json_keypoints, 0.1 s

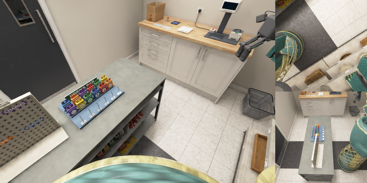R 584 -451 527, 0 0 -100, 0 -100 0, 112. Base. Camera 135 2 795, 69 2 -73, 3 -100 0
{"arm": {"points": [584.8, -451.4, 646.6, 584.3, -385.3, 526.7, 584.2, -517.2, 526.5]}, "base": [0.0, 0.0, 0.000]}

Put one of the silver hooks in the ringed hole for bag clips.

{"arm": {"points": [580.0, -451.0, 648.8, 580.1, -385.0, 528.8, 580.0, -516.9, 528.7]}, "base": [11.6, 0.0, -0.001]}
